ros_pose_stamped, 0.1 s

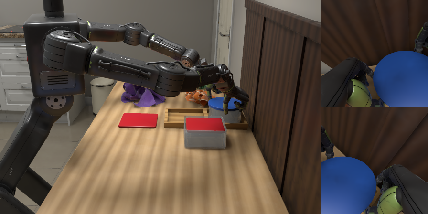R 689 -66 79, 3 24 -97, 100 4 4, 32, tips 15 14 124, 15 79 126, 6 43 75, -10 40 67, -21 39 59. L 681 74 81, 6 -27 -96, -100 -6 -5, 32, tips 14 -15 125, 15 -79 126, 6 -44 75, -10 -40 66, -22 -39 60. Base. Camera 81 -1215 591, 23 90 -37, 97 -25 0
right_pose: {position: {x: 0.6885, y: -0.0662, z: 0.0788}, orientation: {x: -0.684, y: -0.719, z: -0.100, w: 0.073}}
right_gripper: {position: 0.0320}
right_thumb: {thumb_x: 0.0149, thumb_y: 0.0145, thumb_z: 0.1242}
right_index: {index_x: 0.0154, index_y: 0.0794, index_z: 0.1257}
right_middle: {middle_x: 0.0061, middle_y: 0.0434, middle_z: 0.0746}
right_ring: {ring_x: -0.0098, ring_y: 0.0401, ring_z: 0.0666}
right_little: {little_x: -0.0213, little_y: 0.0386, little_z: 0.0593}
left_pose: {position: {x: 0.6807, y: 0.0741, z: 0.0811}, orientation: {x: 0.718, y: -0.682, z: 0.115, w: 0.075}}
left_gripper: {position: 0.0318}
left_thumb: {thumb_x: 0.0142, thumb_y: -0.0146, thumb_z: 0.1246}
left_index: {index_x: 0.0150, index_y: -0.0792, index_z: 0.1257}
left_middle: {middle_x: 0.0061, middle_y: -0.0435, middle_z: 0.0746}
left_ring: {ring_x: -0.0096, ring_y: -0.0403, ring_z: 0.0662}
left_little: {little_x: -0.0216, little_y: -0.0391, little_z: 0.0600}
base: {forward: 0.0000, left: 0.0000, turn_left: 0.000}

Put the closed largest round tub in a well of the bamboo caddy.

right_pose: {position: {x: 0.6867, y: -0.0630, z: 0.0795}, orientation: {x: -0.682, y: -0.720, z: -0.105, w: 0.077}}
right_gripper: {position: 0.0318}
right_thumb: {thumb_x: 0.0248, thumb_y: 0.0143, thumb_z: 0.1252}
right_index: {index_x: 0.0164, index_y: 0.0794, index_z: 0.1257}
right_middle: {middle_x: 0.0061, middle_y: 0.0434, middle_z: 0.0747}
right_ring: {ring_x: -0.0098, ring_y: 0.0401, ring_z: 0.0667}
right_little: {little_x: -0.0210, little_y: 0.0386, little_z: 0.0592}
left_pose: {position: {x: 0.6795, y: 0.0715, z: 0.0818}, orientation: {x: 0.718, y: -0.681, z: 0.120, w: 0.079}}
left_gripper: {position: 0.0281}
left_thumb: {thumb_x: 0.0271, thumb_y: -0.0184, thumb_z: 0.1236}
left_index: {index_x: 0.0160, index_y: -0.0792, index_z: 0.1257}
left_middle: {middle_x: 0.0060, middle_y: -0.0435, middle_z: 0.0747}
left_ring: {ring_x: -0.0105, ring_y: -0.0404, ring_z: 0.0658}
left_little: {little_x: -0.0213, little_y: -0.0392, little_z: 0.0604}
base: {forward: -0.0001, left: 0.0000, turn_left: 0.000}
